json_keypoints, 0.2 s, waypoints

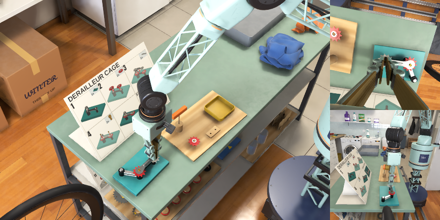R 704 -496 88, 0 0 -100, 100 4 0, 6. Camera 1329 123 1385, -48 -43 -77, -68 74 1
{"arm": {"points": [704.2, -496.3, 207.9, 690.8, -497.0, 87.9, 716.9, -496.0, 87.8]}}

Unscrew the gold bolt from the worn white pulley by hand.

{"arm": {"points": [704.5, -495.4, 207.7, 694.9, -499.6, 87.8, 713.4, -491.8, 87.7]}}
